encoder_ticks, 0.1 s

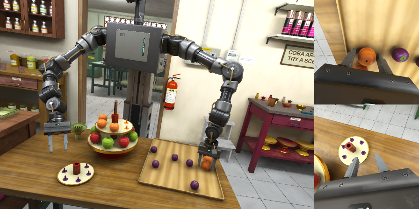R joints 44 29 -75 77 -24 -21 -120, 606 -116 97, 48 46 -74, 69 -72 0, 47. L joints 59 65 -123 83 -29 -6 -78, 323 558 22, 0 0 -100, -11 -99 0, 59. Torso joints 876. Base. Camera 1208 440 578, -94 -20 -29, -25 96 13
2554,2377,1195,2927,1771,1807,684,47,2722,2789,653,2993,1723,1974,1163,59,876,0,0,2048

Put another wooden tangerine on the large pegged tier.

2554,2376,1195,2927,1771,1807,684,47,2721,2789,653,2993,1724,1974,1163,19,876,0,0,2048
